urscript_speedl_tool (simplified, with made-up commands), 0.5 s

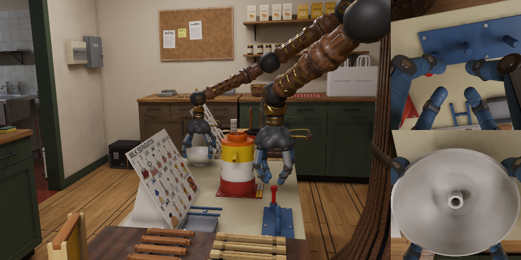R 8 493 1933, 0 100 0, -83 0 -55, 166, tips 0 -95 180, 93 -1 179, 0 91 180, -91 -1 179. L 257 405 1221, 1 100 0, 40 0 -92, 46, tips 0 33 179, 33 0 179, 0 -33 179, -33 0 178. Base. Camera 1337, -1 19 98, 100 3 0

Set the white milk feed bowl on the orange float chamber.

right: speedl(in_tool([0.000, -0.001, -0.036, 0.00, 0.00, 0.00]), a=5)
right: rq_move(59)
right: set_thumb([0.000, 0.000, 0.000])
right: set_index([0.000, 0.000, 0.000])
right: set_middle([0.000, 0.000, 0.000])
right: set_ring([0.000, 0.000, 0.000])
left: speedl(in_tool([0.000, 0.000, 0.000, 0.00, 0.00, 0.00]), a=5)
left: rq_move(195)
left: set_thumb([0.000, 0.000, 0.000])
left: set_index([0.000, 0.000, 0.000])
left: set_middle([0.000, 0.000, 0.000])
left: set_ring([0.000, 0.000, 0.000])
set_base([0.000, 0.000, 0.000])
